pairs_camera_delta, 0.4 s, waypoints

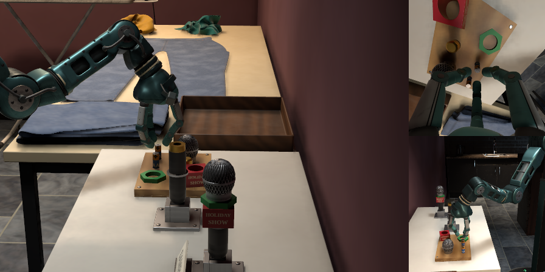R -108 7 1536, -1 94 33, -100 -4 8, 25, tips 0 -21 153, 18 10 152, -18 10 152. Base. Camera 605, 1 -94 -33

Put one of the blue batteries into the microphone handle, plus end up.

position x=-1 y=+28 z=+11 rotation rx=+0.2 ry=+0.1 rz=-0.1 grip=+1 thumb thumb_x=+0 thumb_y=+0 thumb_z=-1 index index_x=+1 index_y=+0 index_z=+0 middle middle_x=+0 middle_y=+0 middle_z=+0 | base forward=+0 left=+0 turn_left=+0.0
